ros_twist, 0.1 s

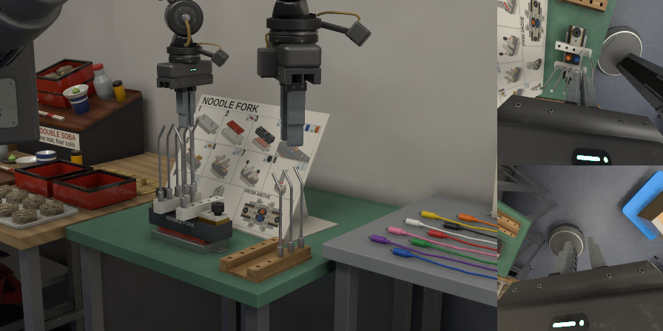R 440 -401 351, -1 0 -100, -17 -99 0, 28. L 440 150 271, 0 0 -100, -88 -47 0, 4. Base. Camera 65 -1295 549, 32 92 -24, 94 -33 0

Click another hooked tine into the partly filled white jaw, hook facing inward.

right_twist: {linear: {x: 0.000, y: 0.000, z: 0.000}, angular: {x: 0.00, y: 0.00, z: 0.00}}
right_gripper: {position: 0.028}
left_twist: {linear: {x: 0.001, y: 0.001, z: -0.022}, angular: {x: 0.02, y: 0.04, z: 0.00}}
left_gripper: {position: 0.000}
cmd_vel: {linear: {x: 0.000, y: 0.000}, angular: {z: 0.00}}
